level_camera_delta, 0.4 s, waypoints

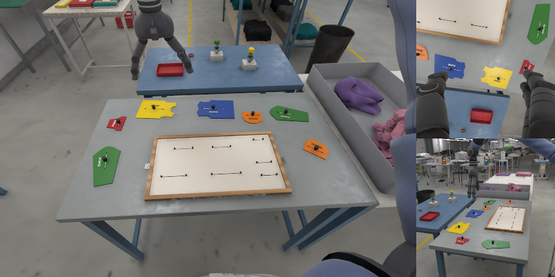R -156 351 608, 0 100 -1, -99 0 -15, 152, tips 0 -92 177, 15 90 178, -15 90 178. Base. Camera 605, 0 76 65, 100 0 0

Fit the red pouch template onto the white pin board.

R494497494501500499500 B468566455
